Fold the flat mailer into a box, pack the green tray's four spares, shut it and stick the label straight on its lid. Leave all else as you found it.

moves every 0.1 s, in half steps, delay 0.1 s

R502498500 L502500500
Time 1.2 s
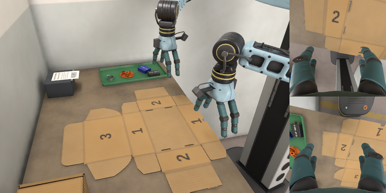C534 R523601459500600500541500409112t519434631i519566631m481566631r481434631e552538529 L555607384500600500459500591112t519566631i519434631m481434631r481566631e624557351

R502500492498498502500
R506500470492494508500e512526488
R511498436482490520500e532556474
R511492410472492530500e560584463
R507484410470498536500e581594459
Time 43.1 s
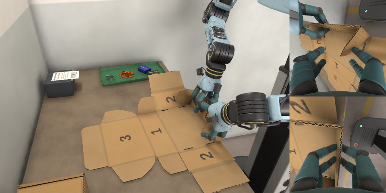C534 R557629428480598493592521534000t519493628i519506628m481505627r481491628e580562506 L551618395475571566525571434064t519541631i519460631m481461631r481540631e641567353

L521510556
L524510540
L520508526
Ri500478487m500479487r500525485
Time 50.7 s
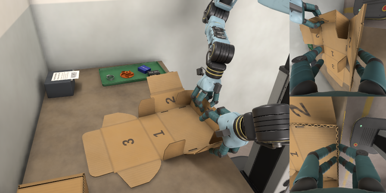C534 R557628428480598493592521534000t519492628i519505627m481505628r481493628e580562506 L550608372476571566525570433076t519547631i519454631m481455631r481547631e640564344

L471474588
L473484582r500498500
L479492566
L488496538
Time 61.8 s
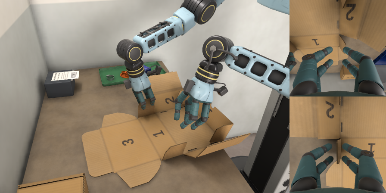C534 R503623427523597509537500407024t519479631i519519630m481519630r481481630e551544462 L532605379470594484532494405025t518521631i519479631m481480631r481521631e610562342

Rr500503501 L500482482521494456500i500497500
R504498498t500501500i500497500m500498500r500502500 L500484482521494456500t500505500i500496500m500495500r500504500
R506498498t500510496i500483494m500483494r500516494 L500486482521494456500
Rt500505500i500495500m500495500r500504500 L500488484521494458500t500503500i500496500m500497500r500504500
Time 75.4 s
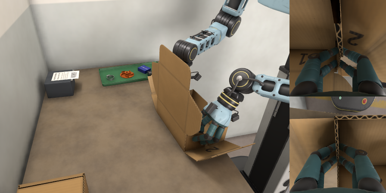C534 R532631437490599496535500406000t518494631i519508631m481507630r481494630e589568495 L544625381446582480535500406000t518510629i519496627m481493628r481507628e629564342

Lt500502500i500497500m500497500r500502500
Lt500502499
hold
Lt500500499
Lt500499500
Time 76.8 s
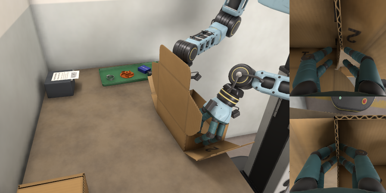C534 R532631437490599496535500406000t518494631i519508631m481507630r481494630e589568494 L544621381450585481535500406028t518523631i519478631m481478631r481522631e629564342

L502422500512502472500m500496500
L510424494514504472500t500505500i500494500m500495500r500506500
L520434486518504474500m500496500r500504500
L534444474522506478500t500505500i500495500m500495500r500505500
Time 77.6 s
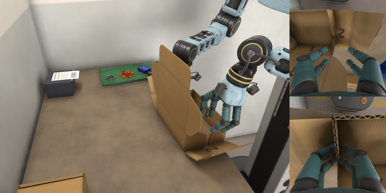C534 R532631436490599496533500406000t518494631i519508631m481507630r481494630e589568494 L552603374472596503531512406049t518533631i519467631m481468631r481532631e629559332

R496504478500508500500 L556506377526514494500
R498504480500508500500 L556516371524512496500t500502500i500497500m500497500r500503500
R498504484500506500500 L556520373522508498500e569384431
R498504490 L551520391518506498500t500501500r500502500e555400451
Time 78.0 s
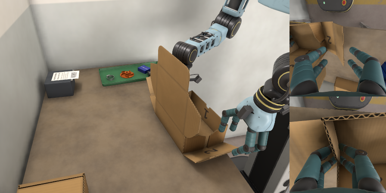C534 R531631433489599497529500404000t518494631i519507631m481507630r481494630e588568491 L562604355477595519525525406055t518536631i519464631m481464631r481535631e644544318

L543516415514504498500t500501500
L531510444
L518504472
L508502490
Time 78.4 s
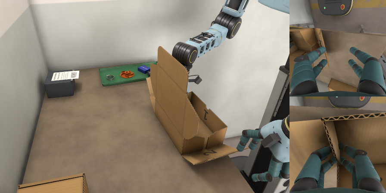C534 R531631432489599497528500404000t518494631i519507631m481507630r481494630e588568490 L569606342478593528522533408057t518537631i519463631m481464631r481537631e651530311

L504500500500500500500
hold
hold
hold
Lm500499500
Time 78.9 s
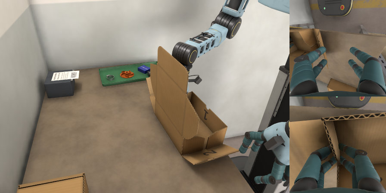C534 R531631432489599497528500404000t518494631i519507631m481507630r481494630e588568490 L570606341478593528522533408057t518537631i519463631m481463631r481537631e652529311

Lt500505501i500495501m500495501r500505501
Lt500514502i500486502m500486502r500514502
Lt500520501i500477501m500477501r500523501
Lt500524499i500475499m500475499r500525499
hold
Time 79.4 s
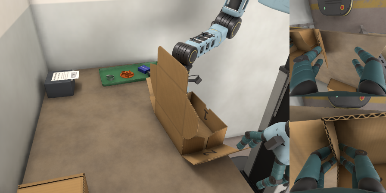C534 R531631432489599497528500404000t518494631i519507631m481507630r481494630e588568490 L570606341478593528522533408088t518553633i519448633m481448633r481552633e652529311

hold
hold
hold
L504504498498498500500t500499500i500501500m500501500r500499500
L508508494t500494502i500509503m500509503r500492503
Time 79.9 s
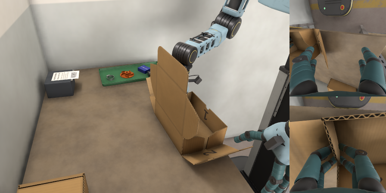C534 R531631432489599497528500404000t518494631i519507631m481507630r481494630e588568490 L570606341478593528522533408112t518566631i519435631m481435631r481566631e652529311

Rt501512494i499480489m499484492r499517491 L512512490494496498500t500496500i500503500m500504500r500496500
L516514486494496498500t500492502i500512503m500512503r500488503
L518516486492496496500t500498499i500501499m500501499r500499499
L520518484492496498500t500498499i500501499m500501499r500499499
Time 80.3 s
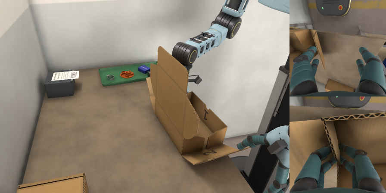C534 R531631432489599497528500404000t519494631i519507631m481507630r481494630e588568490 L571608339478594525525530408100t518559632i519442633m481443633r481558633e653528311

L520518484490496496500t500499499i500499498m500499498r500501498
L520520484490496498500t500497499i500501498m500501498r500499498
L518520486492494498500t500496500i500503499m500503499r500498499
L516524488492496498500t500496500i500504500m500504500r500496500
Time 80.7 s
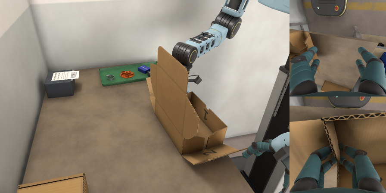C534 R531631432489599497528500404000t519494631i519507631m481507630r481494630e588568490 L575612336479596520527525407097t518556631i519443631m481443631r481557631e654528311

L512528492494496498500t500495500i500505500m500505500r500495500
L508534496i500505500m500505500r500495500
L504540498t500496500i500505500m500505500r500495500
L502544502t500495500i500505500m500505500r500495500
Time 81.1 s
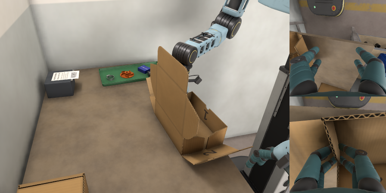C534 R531631432489599497528500404000t519494631i519507631m481507630r481494630e588568490 L577617334480596517529522407087t518551631i519448631m481448631r481552631e655529312

L500546506i500505500m500505500r500495500
L498544512498500500500t500495500i500505500m500505500r500495500
L494534522t500495498i500505499m500505499r500495500
L490522532502500500500i500504498m500504498r500495498
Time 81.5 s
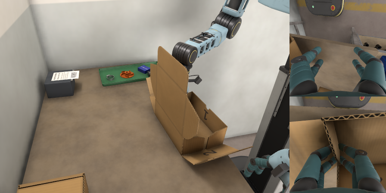C534 R531631432489599497528500404000t519494631i519507631m481507630r481494630e588568490 L576624335480597516529522407076t518546631i519453631m481453631r481547631e654534315

L488506540524504508500t500493500i500511500m500511500r500489500
L487492544546508515500t500500499i500502499m500501499r500498498e504500502
L483484548564510523500i500500499e506504504
L475478550572508525500e504524518
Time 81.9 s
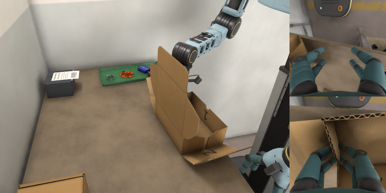C534 R531631432489599497528500404000t519494631i519507631m481507630r481494630e588568490 L575626342477592531526536410065t518541630i519460630m481460630r481540630e653538316

L465472550566508525500i500498499
L457468551554506523500
L457464549534504514500
L457462547
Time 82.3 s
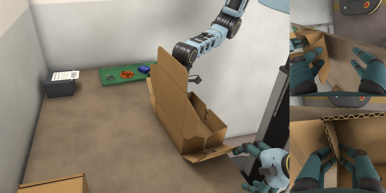C534 R531631432489599497528500404000t519494631i519507630m481507630r481494630e588568490 L569621351468572561515568428069t518543629i519457629m481457629r481543629e653542320

L457464545
L457466547504500502500
L455468555514502500500
L453472561528502498500
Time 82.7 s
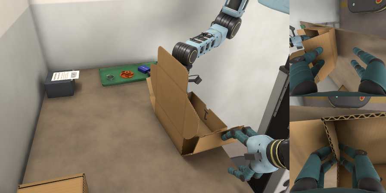C534 R531631432489599497528500404000t519494631i519507630m481507630r481494630e588568490 L562615358467568565514572432069t518543629i519457629m481457629r481543629e650545321

L459484565536504500500m500500499
L467496564536504506500
L477506562534504510500
L479508560530502510500
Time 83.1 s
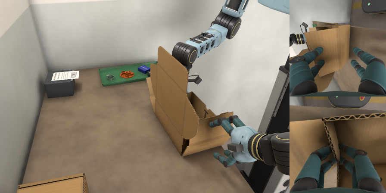C534 R531631432489599497528500404000t519494631i519507630m481507630r481494630e588568490 L555613368468555577511583446069t518543629i519458629m481457629r481543629e644552325

L483510556522502508500
L485510550
L487510542i500499500
L488510540496500500500
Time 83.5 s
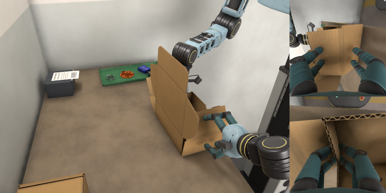C534 R531631432489599497528500404000t519494631i519507630m481507630r481494630e588568490 L552614377466543584507590456069t518543629i519457629m481457629r481543629e640558332

L492510532484498494500
L492510526472496490500
L496510520464496488500
L496510518460496488500
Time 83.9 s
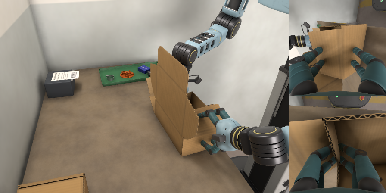C534 R531631432489599497528500404000t519494631i519507630m481507630r481494630e588568490 L550616382468552579511585448070t518543629i519457629m481457629r481543629e639559333

L496512516460496488500
L496514514462496488500
L496516514464496488500i500500501
L496516514466496488500t500497495i500505493m500504493r500496492
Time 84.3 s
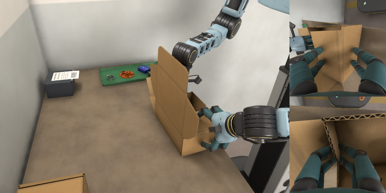C534 R531631432489599497528500404000t519494631i519507630m481507630r481494630e588568489 L550619384471570565518571432070t518543629i519457629m481457629r481543629e637557330

L496516512466496490500t500495491i500501500m500505491r500495491
L496516512466496490500t500495491m500505491r500495491
L498518508466496488500t500494493m500506493r500494493
L498518508466498486500t500493494m500507494r500493494
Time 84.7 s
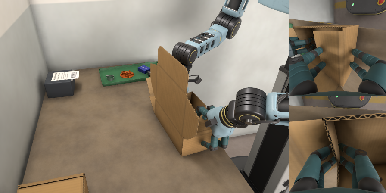C534 R531631432489599497528500404000t519494631i519507630m481507630r481494630e588568489 L549622386475583550523556420064t518538620i519457627m481463620r481538621e633558331

L498518506466498486500t500493494m500507494r500493494
L498520504466498484500t500494494m500506494r500494494
L498520502466496484500t500498498i500501500m500505495r500500499
L500522500466496484500t500502502
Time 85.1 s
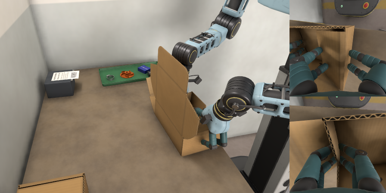C534 R531631432489599497528500404000t519494631i519507630m481507630r481494630e588568489 L549625386482592534528538412056t519529613i519457628m481471613r481530614e628561335

L500520498466498486500m500503498
L502520498468498486500m500503498r500502502
L502520496472500486500t500499500i500502500m500501500r500499500
L502520496476500488500t500495498i500510500m500505499r500493498
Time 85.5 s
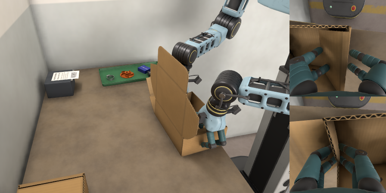C534 R531631432489599497528500404000t519494631i519507630m481507630r481494630e588568490 L549629385490598516532519407059t519532616i519457628m481474610r481532616e622563339

Ri499479489m499484493r499517491 L502520494478500488500m500504499
L504520494482500490500i500508499r500494497
L504516492484498490500t500497498i500506497m500502499r500495497
L504512494488498492500t500497497i500504496r500497497
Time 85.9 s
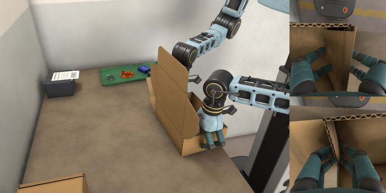C534 R531631432489599497528500404000t519494631i519507631m481507630r481494630e588568490 L549632384496600504533506406046t519527614i519465628m481478609r481526613e617564343

L504508494492500494500i500502496
L504506494i500502495m500501499r500498498
L504504494502500500500t500498498i500503493m500503499r500498498
L504500494506500502500t500498498i500503493m500503499r500498498
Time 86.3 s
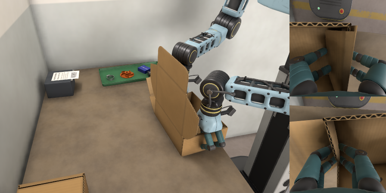C534 R531631432489599497528500404000t519494631i519507631m481507630r481494630e588568490 L550633383499600500533500406039t519524611i519469623m481478608r481523610e615564344

L502498494510500502500i500503494m500503499
L502496494512500504500t500497497i500506492m500506499r500497497
L502496494514500504500t500498498
L504496494516500504500t500498498i500505495m500507498r500497498
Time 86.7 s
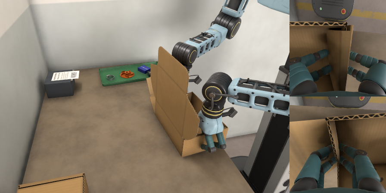C534 R531631432489599497528500404000t519494631i519507631m481507630r481494630e588568490 L550633382498600505533506406031t519522608i519474615m481480608r481521608e616564343

L502494494516500506500t500498500i500503497m500507498r500497499
L502494494514500506500t500497499i500503497m500507497r500496498
Lt500496499i500504497m500509497r500494498
L502496498t500495499i500504497m500509496r500493498
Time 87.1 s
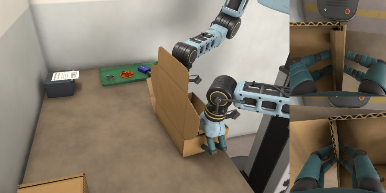C534 R531631432489599497528500404000t519494631i519507631m481507630r481494630e588568490 L550632382495599513533514406025t519519607i519478610m481483608r481519607e619563340

Li500504497m500510496r500493498
Lt500496499i500503498m500511494r500493497
Li500503498r500493496
Lt500496498m500512492r500492495
L502500502502498500500i500503499m500513492
L500500502508498502500t500496497i500504498m500513491r500491494
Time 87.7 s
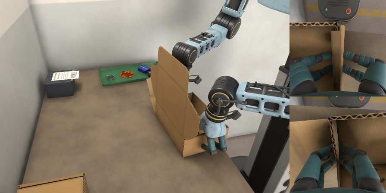C534 R531631432489599497528500404000t519494631i519507631m481507630r481494630e588568490 L550632381494599514532515407018t519516607i519482607m481484609r481517608e620563339

L500498502510498504500t500495497m500514490
L500498500512498504500i500504498r500490494
L500498500514498504500t500495497i500505498m500515489r500490494
L502498500514500504500i500505497m500516488r500489493
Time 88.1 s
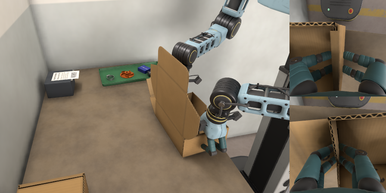C534 R531631432489599497528500404000t519494631i519507631m481507630r481494630e588568490 L550632382493598519532520408017t519516607i519483607m481484609r481516607e622562339

L502498502512500504500t500494497i500506497
Li500507496m500517487r500489493
Lt500494497m500518486
Li500508495m500518485r500488493
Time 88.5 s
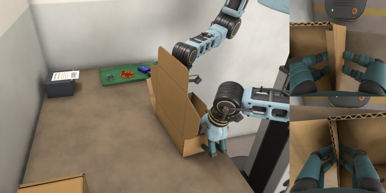C534 R531631432489599497528500404000t519494631i519507631m481507630r481494630e588568490 L550632382491596525532527409016t519515606i519483608m481484610r481515606e623562337

Lt500494496m500518484r500488492
L500500502i500507495r500488492
Lt500494496i500506496r500488492
Li500504498m500514488r500488492
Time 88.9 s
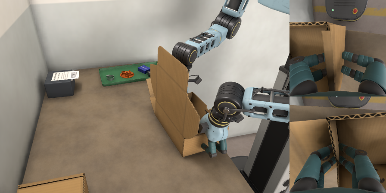C534 R531631432489599497528500404000t519494631i519507631m481507630r481494630e588568490 L551632382491596526532527409010t519513606i519487605m481489607r481514606e623562337

Li500502500m500511490
Lt500495496m500512490r500489493
Li500503499m500512489
Lt500495495m500513488r500488492
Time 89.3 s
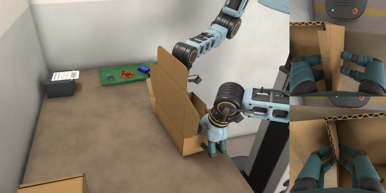C534 R531631432489599497528500404000t519494631i519507631m481507630r481494630e588568490 L550632382491596526532527409006t519512606i519489605m481491606r481512605e623562337

Li500504498m500514487r500488491
Lt500494494i500505497
Lm500514486r500487490
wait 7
L500500502492500498500i500504498
L500502502484500496500i500503499m500513487r500488491
L500504502478500494500t500496495i500500501m500511489r500490493
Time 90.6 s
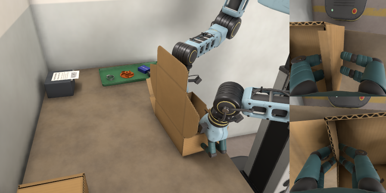C534 R531631432489599497528500404000t519494631i519507631m481507630r481494630e588568490 L550632381492597523532525409005t519511606i519490605m481491606r481511605e623562337

L500506504476498492500t500497497i500499501m500508493r500493496
L500508504474498492500t500499499i500499500m500503498r500498499
L500506504474498492500t500501500m500499500r500501500
L500506502472500492500t500502500i500499499m500498500r500502499
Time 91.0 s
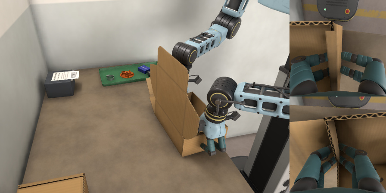C534 R530631432489599497528500404000t519494631i519507631m481507630r481494630e588568490 L551634381496599511533511406007t519512606i519489606m481491606r481512606e619563340

L500506502474500492500r500501499
L500504502480500494500
Lt500502503i500497504m500497503r500503504
Rt500512495i499479488m499483492 Lt500500501i500501502m500501501r500499502
